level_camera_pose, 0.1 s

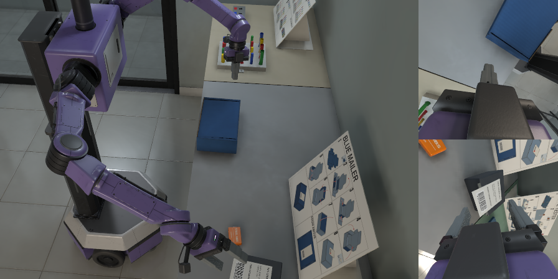R 77 1053 562, 73 67 -16, 65 -74 -16, 89. L 124 1033 1401, -3 97 -26, -97 -9 -24, 0. Base. Camera 1175, 1 71 70, 100 -2 0
R519763391573567484565426484089 L531758600497597474403491476000 B500500500

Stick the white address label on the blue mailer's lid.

R519763390573566483565425485089
